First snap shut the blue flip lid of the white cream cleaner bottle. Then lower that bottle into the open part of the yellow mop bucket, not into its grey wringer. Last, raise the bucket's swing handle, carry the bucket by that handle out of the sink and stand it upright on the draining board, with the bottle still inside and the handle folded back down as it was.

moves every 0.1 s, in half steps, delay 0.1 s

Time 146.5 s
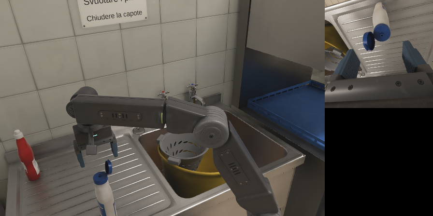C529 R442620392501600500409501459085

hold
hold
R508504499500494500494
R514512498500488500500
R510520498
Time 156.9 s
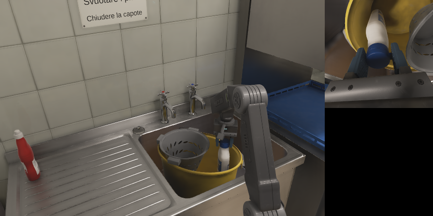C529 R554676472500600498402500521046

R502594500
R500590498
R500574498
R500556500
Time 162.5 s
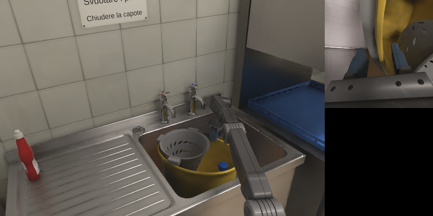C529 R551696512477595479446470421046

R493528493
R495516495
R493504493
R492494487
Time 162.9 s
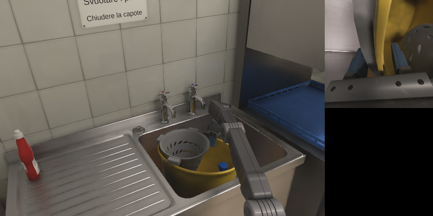C529 R550701510477595479446470421046

R492476489
R497460494498500500500
R495450495496500501500
R495446493494500503500
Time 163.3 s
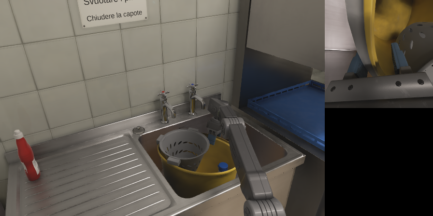C529 R549695509477595479446469421047

R494442489492498503500
R491436483491496504500
R488432476491492504500
R486434470492490501476
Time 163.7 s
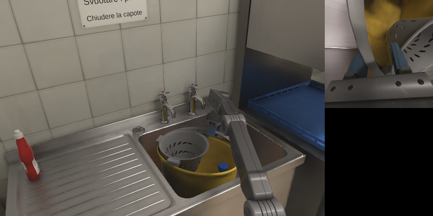C529 R547682506475593473449464422047

R482442467505494503500
R475450464519500507500
R476460466524502508500
R478472469521502506500
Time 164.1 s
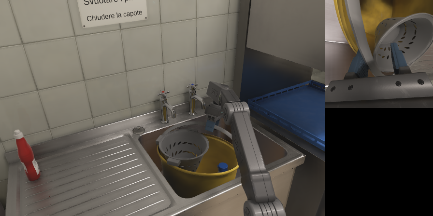C529 R543670499473594479452468418040

R483480475519502507500
R484480477519500507500
R484482478519500507500
R484484478519500507500
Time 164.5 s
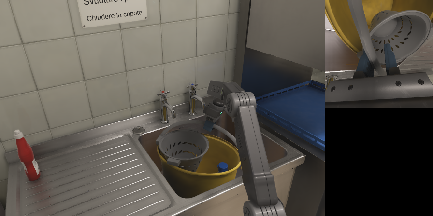C529 R539665493468595493453478414023

R486486478519500507500
R486486480519500507500
R482488477520500509500
R476488470524498510500
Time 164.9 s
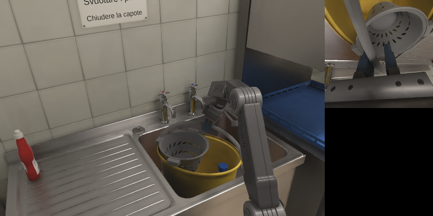C529 R536663489463593507454489412023

R476492466524498510477
R478496467518498509500
R486500478511498504500
R494502491
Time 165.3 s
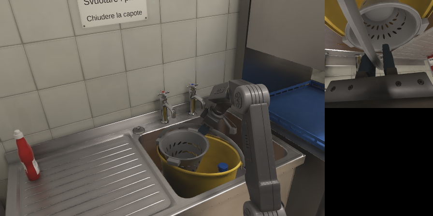C529 R531661482457588520455499411013

hold
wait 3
R498494500
R498486500
R499472496
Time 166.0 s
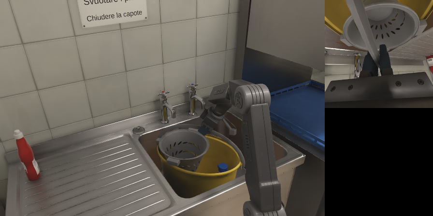C529 R531661481457588521456500410008

R499454492
R500436490
R503418485
R503408483
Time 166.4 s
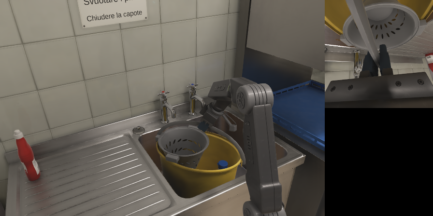C529 R530654479457588521455499410008

R501404482
R499402482
R499392482
R499386486
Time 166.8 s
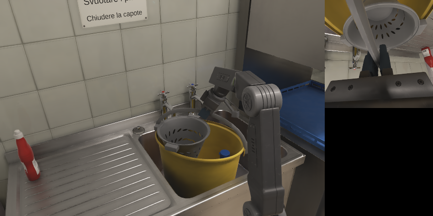C529 R530635475457588520456499410008

R500382488
R499382492
R497382496
R491386496
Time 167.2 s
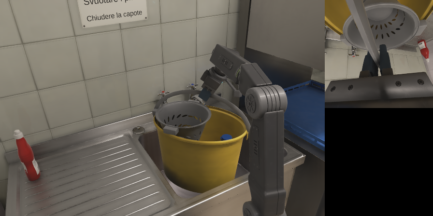C529 R530612473458588520456499410008

R486392492
R477402488
R471414485
R460426481
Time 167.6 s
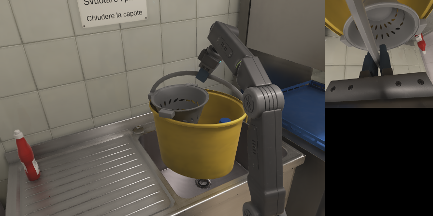C529 R526592471458588520455499410008

R453436476
R442446472
R433458467
R422470463
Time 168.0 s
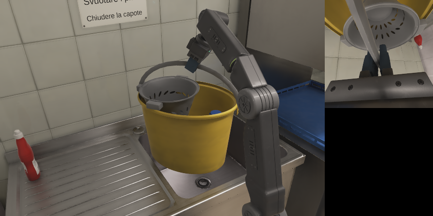C529 R514581466458588521455500411008

R417480458
R411486455
R406492454
R406494454
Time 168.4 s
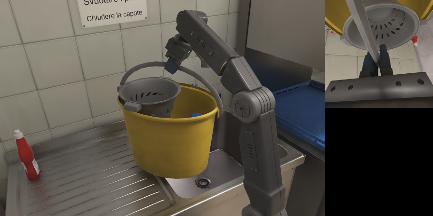C529 R495579457457588522455500411008

R406494454
R406494452
R404494452
R406494454
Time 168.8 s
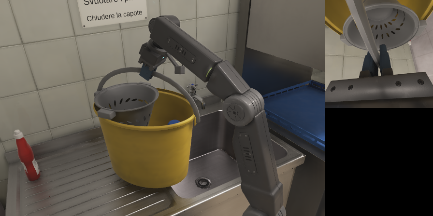C529 R474580447457588522455500411008

R408494453
R415496456
R422500459
R433506465
